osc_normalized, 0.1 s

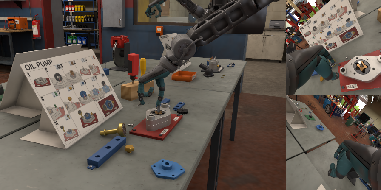R 441 -417 388, 1 -1 -100, 100 2 1, 13, tips 17 27 107, 17 67 108, 6 43 74, -10 41 66. L 423 575 124, 0 1 -100, -99 11 0, 25, tips 15 -19 125, 15 -74 126, 6 -44 74, -10 -40 66. Base. Camera 397 1468 417, 6 -96 -29, -100 -6 1

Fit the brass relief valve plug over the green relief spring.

[0.000, 0.000, 0.000, 0.000, 0.000, 0.000, 0.74, 0.000, 0.000, 0.000, 0.000, 0.000, 0.000, 0.000, 0.000, 0.000, 0.000, 0.000, 0.000, 0.019, 0.051, 0.000, 0.006, 0.009, 0.149, 0.49, 0.000, 0.000, 0.000, 0.000, 0.000, 0.000, 0.000, 0.000, 0.000, 0.000, 0.000, 0.000, 0.000, 0.000, 0.000]
